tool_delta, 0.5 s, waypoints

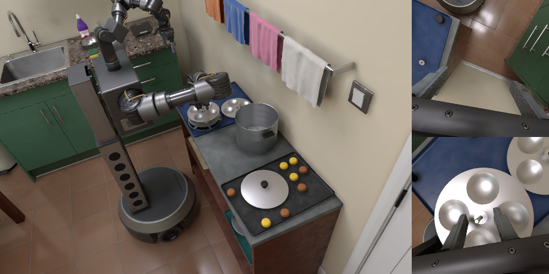R -151 1080 1361, 6 91 42, 99 0 -16, 46. L -337 876 1741, 0 100 0, -53 0 85, 110. Base. Camera 1184, -9 69 72, 99 12 0

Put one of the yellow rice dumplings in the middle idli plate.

R496555411493497516500 L500499500499499501500 B500500499
